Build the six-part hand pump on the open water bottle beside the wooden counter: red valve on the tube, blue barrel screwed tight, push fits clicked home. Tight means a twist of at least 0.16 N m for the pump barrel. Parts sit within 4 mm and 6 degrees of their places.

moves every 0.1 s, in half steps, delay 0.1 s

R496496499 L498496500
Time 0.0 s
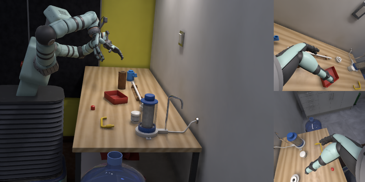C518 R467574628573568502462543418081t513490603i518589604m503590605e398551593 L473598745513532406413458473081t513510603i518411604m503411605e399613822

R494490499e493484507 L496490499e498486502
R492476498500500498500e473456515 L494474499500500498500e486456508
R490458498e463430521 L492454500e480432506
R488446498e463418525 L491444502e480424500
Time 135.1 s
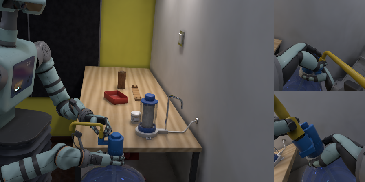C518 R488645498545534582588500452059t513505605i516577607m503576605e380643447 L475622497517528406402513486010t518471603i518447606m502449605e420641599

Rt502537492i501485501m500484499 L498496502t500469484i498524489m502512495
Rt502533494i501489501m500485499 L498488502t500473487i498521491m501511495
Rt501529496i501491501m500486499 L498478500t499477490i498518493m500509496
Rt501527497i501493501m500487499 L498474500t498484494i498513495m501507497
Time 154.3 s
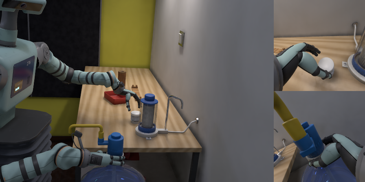C518 R488646498545534582588500452059t513506605i518577606m503577606e380643447 L507640614537585463430500428068t512501604i518421605m503421605e412613652

L503526494e503508493
L505532493e502516488
L505534493t500497500i500504500m500503500e503518486
L503528494t500495500i500505500m500505500e502516488
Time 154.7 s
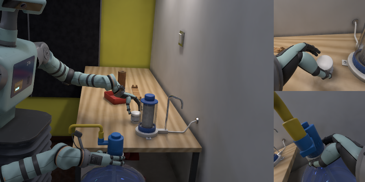C518 R488646498545534582588500452059t513506605i518577606m503577606e380643447 L508645613537586464430500428068t512501604i518421605m503421605e412615651

L501518496t500499500i500501500m500501500e502510490
L499510496t501489501i500508501m500504500e501506494
Lt500498500i500501500m500501500e503502496
Lt500491500i500506500m500503500
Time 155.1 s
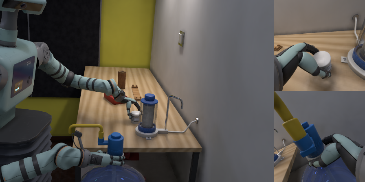C518 R488646498545534582588500452059t513506605i518577606m503577606e380643447 L509650612537586464430500428059t513497605i518425605m503424605e412617649

Lt500502500i500500499m500502500
Lt500498500i500504500m500505500
Lt500498500i500505500m500505500
Lt500498499m500505500
Lt500501500i500501500m500505500
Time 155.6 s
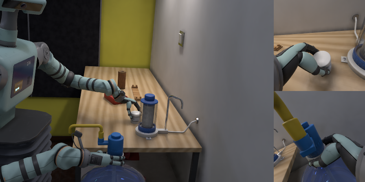C518 R488646498545534582588500452059t513506605i518577606m503577606e380643447 L509650612537586464430500428049t513492605i518431605m503430605e412617649

Lt500502500i500499500m500505500
Lm500505500
Lt501489499i500506499m500502499
Lt502472495i500517497m500506498
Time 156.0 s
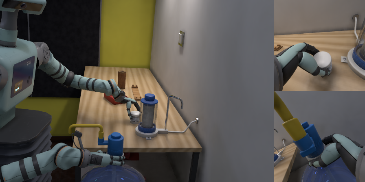C518 R488646498545534582588500452059t513506605i518577606m503577606e380643447 L509650612537586464430500428048t513494605i518432605m503435606e412617649

Lt503458487i499526493m500512496
Lt503458486i499527493m500514496
Lt504458485i499530491m501517495
L498494500
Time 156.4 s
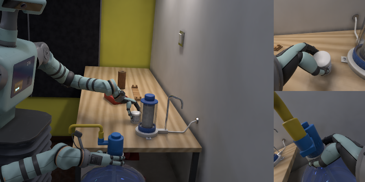C518 R488646498545534582588500452059t513506605i518577606m503577606e380643447 L509650612537586464430500428042t512489604i517434605m503434605e412617649

L498484500m501517495
L498472498t504457484
L500450498
L500432498
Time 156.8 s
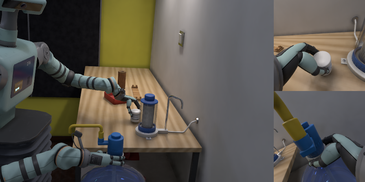C518 R488646498545534582588500452059t513506605i518577606m503577606e380643447 L509646612537586464430500428042t512490605i517435605m503435605e412616649

L498430500
L498440498
L498464498
hold
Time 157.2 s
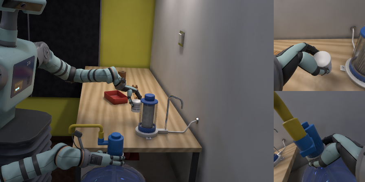C518 R488646498545534582588500452059t513506605i518577606m503577606e380643447 L509633612537586464430500428042t512490605i517435605m503435605e415612652

hold
hold
Ri498476499 L488494475500502500500
L475490450500504500500e510506492
L465486428502508500500
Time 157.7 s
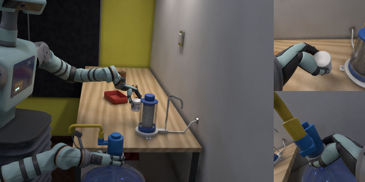C518 R488646498545534582588500452059t513506605i517577606m503577606e380643447 L508633610537586464430500429042t512490605i517435605m503435605e416612651

L459484415500512500500
L459482409500512500500
L461482409500512500500
L463480407500512500500
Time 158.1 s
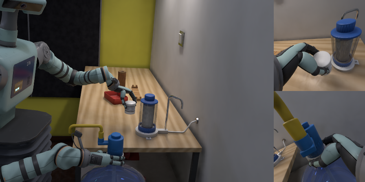C518 R488645498545534582588500452059t513506605i516577606m503577606e380644447 L500630592534586462425500434042t512490605i517435605m503435605e420616647

L465480408500512500500
L467478406500512500500e544520443
L470478405500512500500e545518433
L471478405500512502500e543520425
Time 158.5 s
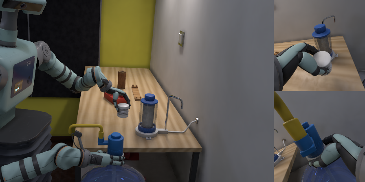C518 R488645498545534582588500452059t513506605i516577606m503577606e380644447 L492626572531586459419501441042t512490605i517435605m503435605e428621635

L473476405500512502500e540518420
L473474407500512500500e535516415
L473474407500514500500e531514412
L473474405500514500500
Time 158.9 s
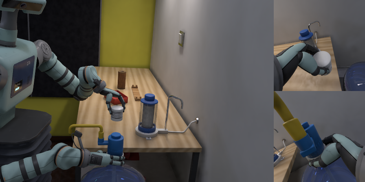C518 R488645498545534582588500452059t513506605i516577606m503577606e380643447 L486621551527586457414501448042t512490605i517435605m503435605e437625617

L475474406500514500500
L484472405498514500500
Rt503548485i500476499 L496472405498514500500
L510472406500514500500
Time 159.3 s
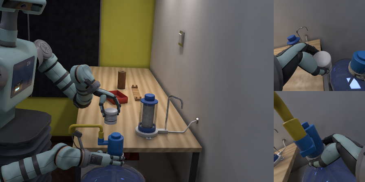C518 R488645498545534582588500452059t513506605i516577606m503577606e380644447 L481616530522586454409501458042t512490605i517435605m503435605e442627596

L522474408500514500500
L530474410498514500500e547438458
L535478415498512500500e543436466
L528490438498510500500
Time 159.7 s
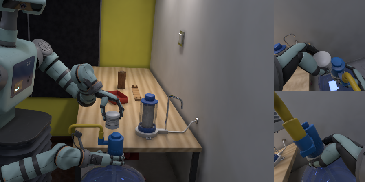C518 R488645498545534582588500452059t513506605i516577606m503577606e380644447 L485611508517587453405501467042t512490605i517435605m503435605e450617582

L517500465498506500500
L509500485
L502498498
hold
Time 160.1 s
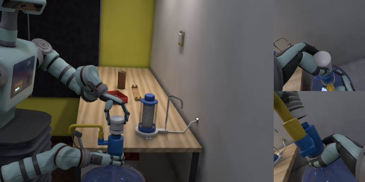C518 R488645498545534582588500452059t513506605i516577606m503577606e380644448 L490611498515587452404501472042t512490605i517435605m503435605e454610577

hold
hold
hold
L500498502
L499498504
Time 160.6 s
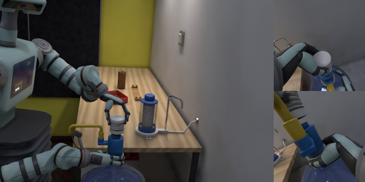C518 R488645498545534582588500452059t513506605i516577606m503577606e380643447 L490610499515586452404501472042t512490605i517435605m503435605e454610577

hold
hold
hold
L496506501
R500498498 L495516503498502502500
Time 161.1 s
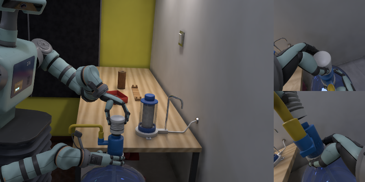C518 R488645498545534582588500452059t513506605i516577607m503577606e380643447 L490611499515586452404501472042t512490605i517435605m503435605e453611578

R500500498 L498522502
L498524500
R500502498 L498520500
L500516500
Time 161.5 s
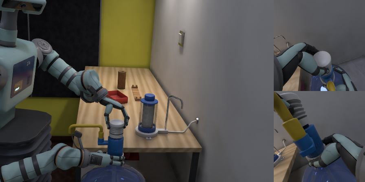C518 R488645498545534582588500452059t513506605i516577607m503577606e380643447 L489616499514586451404500473042t512490605i517435605m503435605e453613580

L500516498
L501522496
L501526496
L501526494
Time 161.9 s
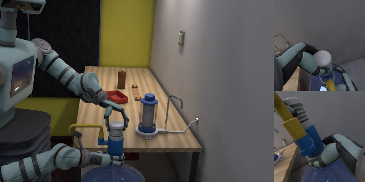C518 R488646498546534582588500452059t513506605i517577606m503577606e380643447 L489617499514585450404500473042t514490605i518435605m504435605e452613581

L501526494
hold
hold
L501520494e500500500
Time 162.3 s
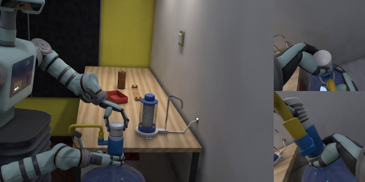C518 R488646498546534582588500452059t513506605i517577606m503577606e380643447 L489617499515585450404501473042t515490605i518435605m504435604e452613581

R500498498 L501514496e502498500
R500496498 L501506496
L498500498502498502500
R500496498 L498496500
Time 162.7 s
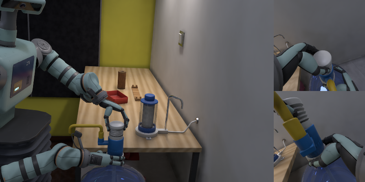C518 R488646498545534582588500452059t513506605i517577607m503577606e380644447 L489617499514586450404500473042t515490605i518435605m504435605e453613581

L498492502
Rt502548485i500477499 L498492502
hold
Lt505457484
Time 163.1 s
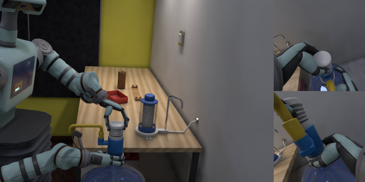C518 R488645498545534582588500452059t513506605i517577607m503577606e380644448 L489617499514586451404500472042t513490605i517435605m503435605e453613580

hold
Rt501538491i500483500m501483498 Lt503466491i500522495m500512497
Rt500513500i500494501m500494500 L498496502t501488499i500508499m500504499
Rt500499500i500501500m500501500 L498498502t500501500i500499500m500499500
Rt500499500i500501500 Lt500501500
Rt500500499i500502500m500502500 L498498502t500501500i500498500m500498500
Rt500500499i500503500m500503500 Lt500501500i500498500m500498500
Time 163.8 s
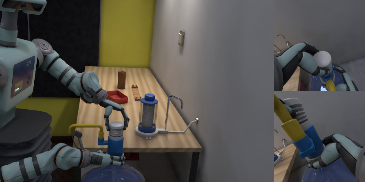C518 R489645497545534582587500452063t513502605i517578607m503578606e380643447 L489617499514586451404500472047t513492605i518433605m503434605e452613580

Rt500496499i500506499m500506500 Lt500505499i500495500m500494500
Rt500488499i500507498m500511499 Lt500508499i500490500m500490500
Rt500488499i501506498 Lt500509500i500487500m500487500
Rt500495501i501504499m501504500 Lt500505500i500492500m500492500
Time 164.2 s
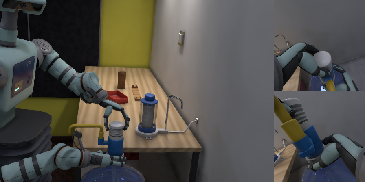C518 R489645497546534582587500452075t513497604i517584606m503584606e380643447 L489617499514586451404500472057t513497604i518427605m503427605e452613580

Rt500501501i501503499m501499500 L498498502i500498500m500497500
Rm501496500
Rt500503501m500497500 Lt500499500
hold
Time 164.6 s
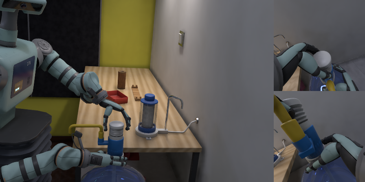C518 R489645497546534582587500452081t512492604i518587605m504587605e380643447 L489617499514586451404500472069t513502604i518420605m503420605e452613580

Ri500501500
Ri500501500
Ri500499500
Ri500499500
hold
R498496500 L498494502
R493494493 L497486506
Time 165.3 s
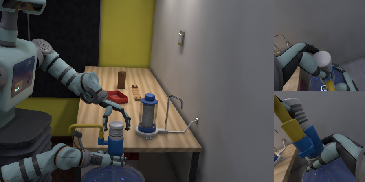C518 R489645497546534582587500452079t513494605i518585605m503585605e380643447 L489617499514586451404500472069t513501604i518420605m503420605e452613580

R487490483 L496470509
R480482468 L495442515e507486493
R472476454 L492418521e522464494
R465474440 L492404521e540434506
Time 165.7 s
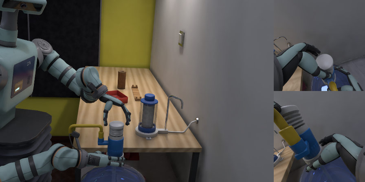C518 R486644493546534582587500452079t513494605i518585605m503585605e377642443 L489610501514586451404500472068t513501604i518420605m503420605e453612579

R462474434 L492402519e544420506
R460478431 L493414515e531436500
R460482433 L496436511
R466484445 L497462507
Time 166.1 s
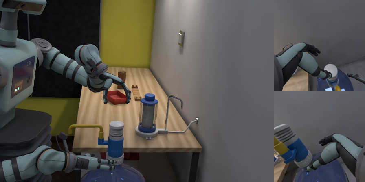C518 R478639478546534582587500452079t513494605i518585605m503585605e369633429 L488590504514586451404500472068t513501604i518420605m503420605e461597579

R473488458
R486492479
hold
hold
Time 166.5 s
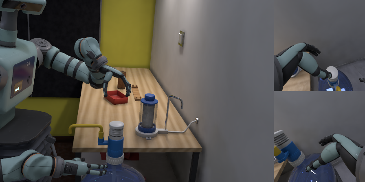C518 R472637468545534582588500452079t513494605i518585605m503585605e363624420 L488586505514586451404500472068t513501604i518420605m503420605e462594579

hold
hold
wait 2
L495496503
hold
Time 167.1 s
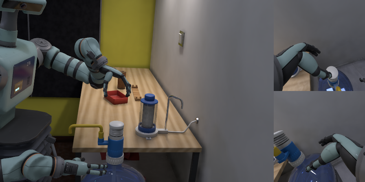C518 R473637468546534582587500452079t513494605i518585605m503585605e363624420 L488586505514586451404500472068t513501604i518420605m503420605e462594579

L497496504
R498496502
hold
hold
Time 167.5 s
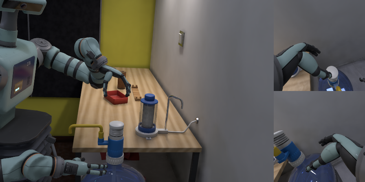C518 R473637468546534582587500452079t513494605i518585605m503585605e363624420 L487586505514586451404500472068t513501604i518420605m503420605e462594579

hold
hold
hold
hold
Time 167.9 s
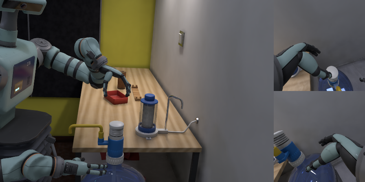C518 R473637468546534582588500452079t513494605i518585605m503585605e363624419 L487586505514586451404500472068t513501604i518420605m503420605e462594579

done
